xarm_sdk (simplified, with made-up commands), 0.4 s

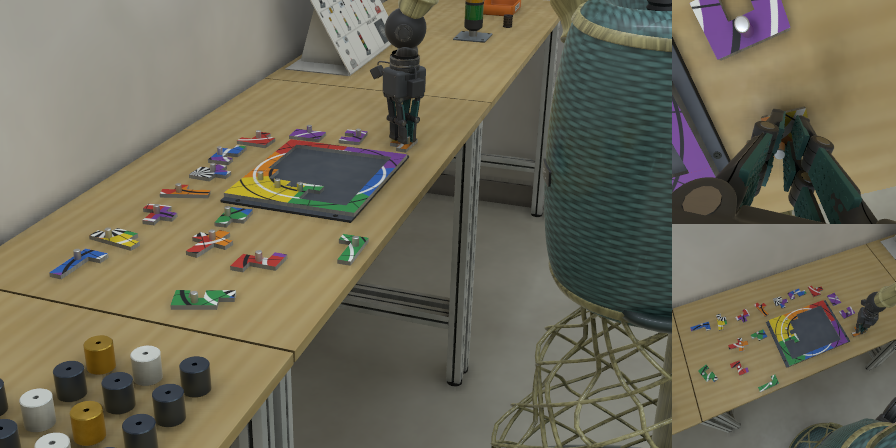R 421 -517 28, 1 0 -100, -80 -60 0, 11. Base. Camera 484 1478 747, 4 -90 -43, -100 -4 -1
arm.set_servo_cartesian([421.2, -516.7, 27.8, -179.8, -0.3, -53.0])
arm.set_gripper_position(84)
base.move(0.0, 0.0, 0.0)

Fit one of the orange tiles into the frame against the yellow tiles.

arm.set_servo_cartesian([421.2, -516.8, 52.7, -179.8, -0.3, -53.0])
arm.set_gripper_position(54)
